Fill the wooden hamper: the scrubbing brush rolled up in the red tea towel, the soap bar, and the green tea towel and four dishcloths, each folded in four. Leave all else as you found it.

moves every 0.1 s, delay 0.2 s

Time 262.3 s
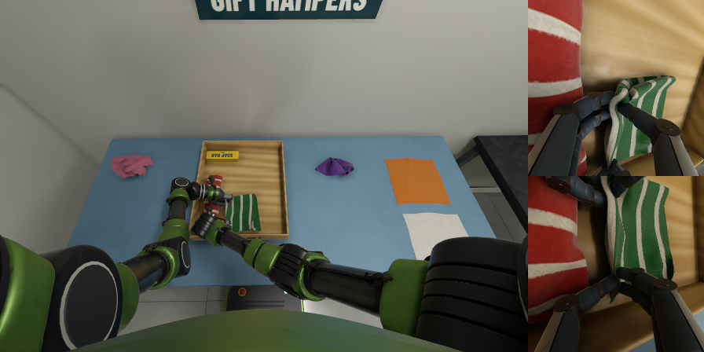C560 R458737321541586531590456503000t500493643i512509645m488509645e519644266 L458736351542590511591458503000t500509643i512491645m488492645e438649273 E500560

hold
R500499499500500501500 L501501498500500500500m500506497
R500499499500500502500 L502501498500500501500
R500499499500500503500t500503499i500496499m500497499 L503500499500500502500t500495498i500503499m500503498
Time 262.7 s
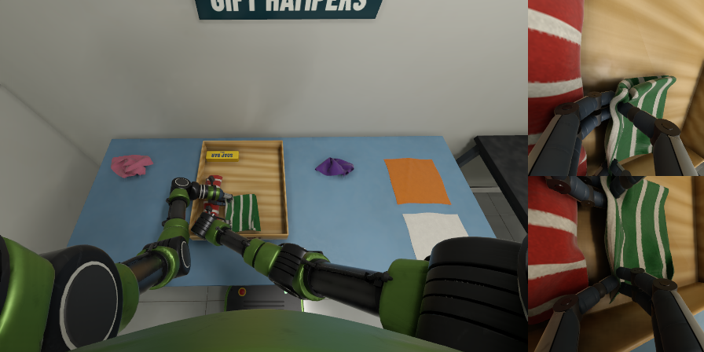C560 R458737322541586531590456503000t500493643i512509645m488508645e519644266 L457736351541590510591458503000t500509643i512492645m488492645e438649273 E500560

Rt500495502i500502501m500503501 L503500499501500503500t500502501i500497501m500497501
R501498499500500503500t500491502i500506501m500506501 L502499499501500503500t500507502i500493502m500493502
R501498499500500503500t500490502i500507501m500507501 L502498498500500503500t500509502i500493501m500492501
R501498499500500503500t500491501i500508500m500507501 L502497498500500503500t500509501i500493501m500490501
